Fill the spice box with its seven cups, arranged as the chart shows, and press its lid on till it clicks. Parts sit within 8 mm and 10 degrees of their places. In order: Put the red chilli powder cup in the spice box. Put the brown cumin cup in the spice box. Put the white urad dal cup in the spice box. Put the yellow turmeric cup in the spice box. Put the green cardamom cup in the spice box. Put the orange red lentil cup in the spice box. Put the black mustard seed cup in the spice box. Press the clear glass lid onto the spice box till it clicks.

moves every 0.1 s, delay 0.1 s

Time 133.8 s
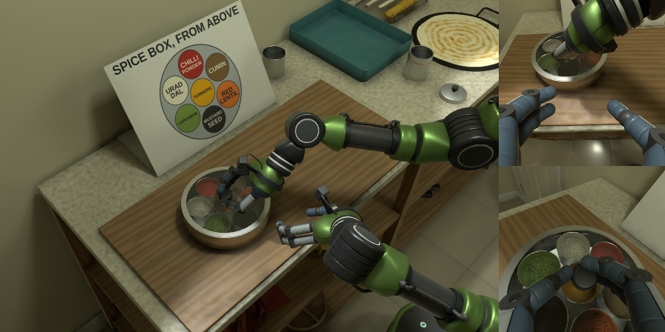C549 R483718423423564510495479598015t500482644i512507643m488522647e612684431 L521706396446564555577512562062t500540645i512462647m488460647e616698330

Rt500514494m500481494
Rt500512495i500503501m500482494
Rt500509497m500483495
R502500500t500508497i500504501
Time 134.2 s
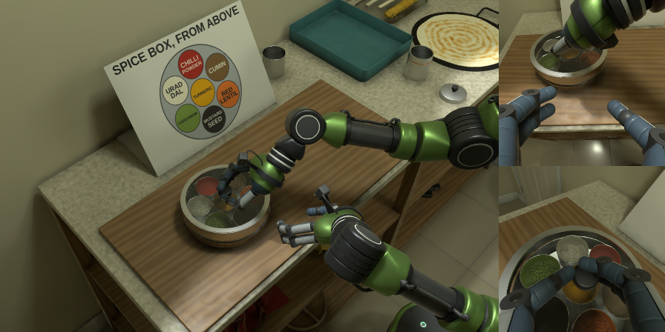C549 R483716424423563510496480598013t500484643i512505642m488524648e612683432 L522706397446564555577512562062t500540645i512462647m488460647e616698330

Ri500502501m500483494
Ri500502501
R502499500t500509497m500482494
R502499500t500511496i500499500m500482494
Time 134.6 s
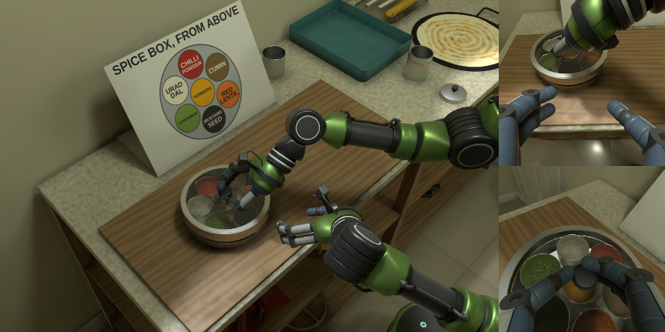C549 R483716424423563510495480598015t500483644i512508643m488524648e612683432 L522706397446564555577512562062t500540645i512462647m488460647e616698330

Rm500481494
hold
hold
R502495500
R502491500
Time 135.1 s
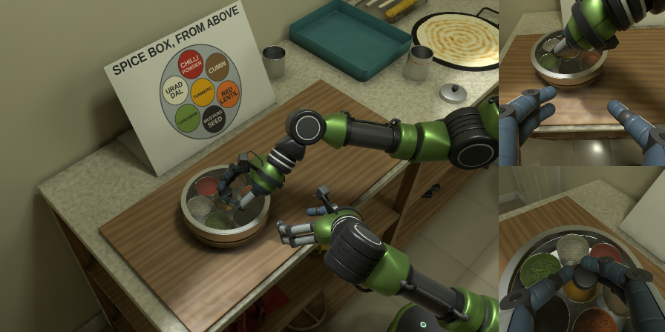C549 R484717424423563510495480598015t500483644i512507643m488523648e612684432 L522706396446564555577512562062t500540645i512462647m488460647e616698330

R502488500t500510497m500482494
R501488500i500501500
R501490500t500509497
Ri500501501
